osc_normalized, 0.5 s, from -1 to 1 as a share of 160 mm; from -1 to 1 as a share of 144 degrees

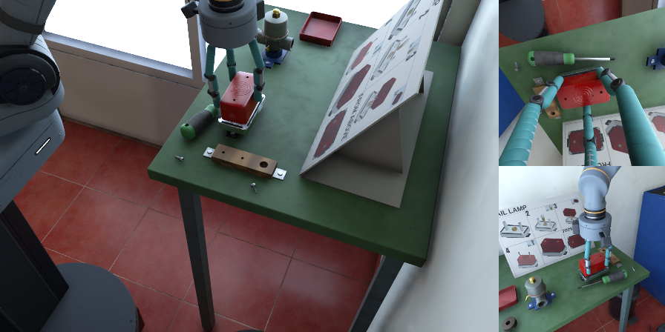R 380 408 72, 6 3 -100, -50 87 0, 78. Camera 660 -262 706, -22 60 -77, 93 36 1

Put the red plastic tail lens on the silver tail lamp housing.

[-0.011, -0.013, -0.018, 0.000, 0.000, -0.003, -0.15]
